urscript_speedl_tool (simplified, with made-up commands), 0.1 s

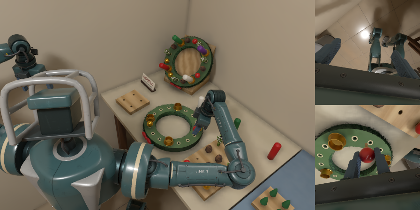R 192 802 698, -24 97 5, -26 -2 -97, 30. L -488 632 756, 0 100 0, 98 0 -19, 110. Base. Camera 1716, 1 68 73, 100 -2 0

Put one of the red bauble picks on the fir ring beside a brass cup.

right: speedl(in_tool([-0.038, -0.214, 0.013, 0.00, 0.00, 0.00]), a=5)
right: rq_move(192)
left: speedl(in_tool([0.000, 0.000, 0.000, 0.00, 0.00, 0.00]), a=5)
left: rq_move(0)
set_base([0.000, 0.000, 0.00])
